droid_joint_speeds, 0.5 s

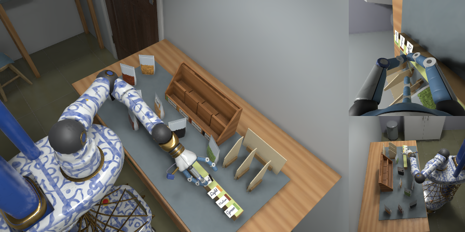R joints -43 101 -70 133 -47 -28 4, 374 -331 103, 13 -83 -54, 42 54 -73, 42, tips 0 -7 146, 9 3 147, -61 36 147. Torso joints 566. Base. Camera 0 -577 1078, 41 46 -79, 74 -67 0

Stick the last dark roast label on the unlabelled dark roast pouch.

[-0.03, -0.67, 0.00, 0.10, -0.64, 0.36, 0.42, 0.65, 0.000, -0.006, -0.001, 0.007, 0.004, -0.001, -0.007, 0.005, 0.000, 0.000, 0.000, 0.000, 0.000]
